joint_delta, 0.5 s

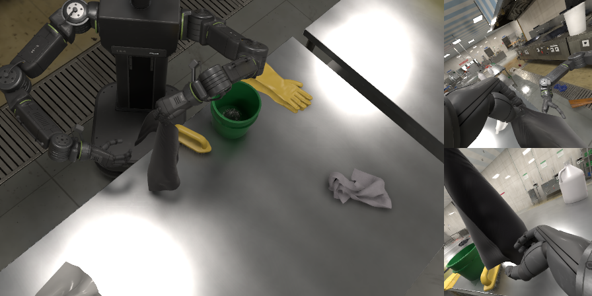R joints 73 42 -73 87 144 -52 5, 508 -27 183, -61 72 -34, 76 65 1, 35, tips 13 15 105, 18 64 105, 3 63 105, -10 64 102, -23 66 92. L joints 122 33 -83 66 132 -78 -12, 528 80 450, -7 -28 -96, -49 85 -21, 0, tips 10 -35 104, 18 -41 105, 4 -46 107, -11 -39 103, -24 -40 92. Torso joints 623. Camera 1313 61 1811, -45 13 -89, 1 99 13

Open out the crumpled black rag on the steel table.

R501467488535478520524501t500500500i500500500m500500500r500500500l500500500 L500500500500500500500500t508461474i498521488m501517491r500500500l500499500
